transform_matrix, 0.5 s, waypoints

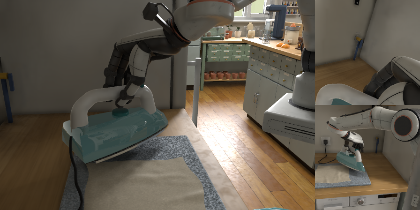R 370 707 1086, 25 27 -93, 95 -26 18, 6, tips 21 53 175, 30 84 178, 6 76 177, -17 75 172, -39 121 157. Camera -89 1163 1298, 57 -75 -34, -80 -60 1
matrix: 0.197 0.948 0.251 0.370 0.926 -0.264 0.268 0.707 0.321 0.180 -0.930 1.086; gripper: 0.006; thumb: 0.021 0.053 0.175; index: 0.030 0.084 0.178; middle: 0.006 0.076 0.177; ring: -0.017 0.075 0.172; little: -0.039 0.121 0.157

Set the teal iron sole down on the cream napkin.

matrix: 0.105 0.970 0.218 0.273 0.944 -0.166 0.285 0.770 0.312 0.176 -0.934 1.081; gripper: 0.000; thumb: 0.026 0.078 0.165; index: 0.029 0.066 0.171; middle: 0.007 0.070 0.174; ring: -0.017 0.074 0.171; little: -0.039 0.127 0.155
